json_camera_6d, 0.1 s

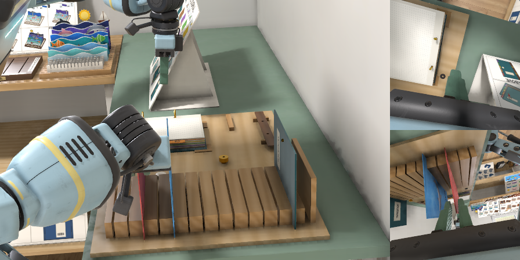R -96 66 1113, -1 27 96, -100 7 -3, 14. L -79 -129 1651, -4 93 38, -6 -38 92, 0. Base. Camera 628, -5 -92 -38
{"right": {"position": [-0.096, 0.066, 1.113], "rotation": [0.078, 0.961, -0.266, -0.997, 0.071, -0.033], "gripper": 0.014}, "left": {"position": [-0.079, -0.129, 1.651], "rotation": [-0.997, -0.012, -0.070, -0.060, -0.377, 0.924], "gripper": 0.000}, "base": [0.000, 0.000, 0.000]}

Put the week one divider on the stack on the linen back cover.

{"right": {"position": [-0.096, 0.069, 1.122], "rotation": [0.076, 0.961, -0.267, -0.997, 0.070, -0.033], "gripper": 0.014}, "left": {"position": [-0.079, -0.129, 1.651], "rotation": [-0.998, -0.010, -0.069, -0.060, -0.377, 0.924], "gripper": 0.000}, "base": [0.000, 0.000, 0.000]}
